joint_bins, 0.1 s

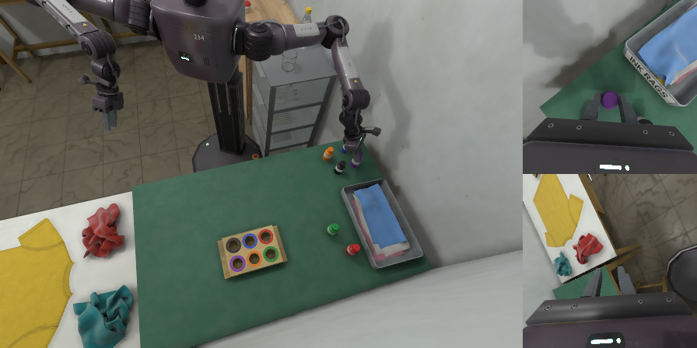R joints 139 59 -131 139 -71 -13 -111, 433 -243 207, 49 -9 -87, -87 -11 -48, 28. L joints 93 128 -108 101 -54 -27 -47, 197 720 69, 12 49 -87, 97 -25 0, 32. Torso joints 785. Base. Camera 875 441 996, -45 -10 -89, -27 96 3

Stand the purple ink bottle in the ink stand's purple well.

128 128 128 128 128 128 128 66 128 128 128 128 128 128 128 68 128 128 128 128
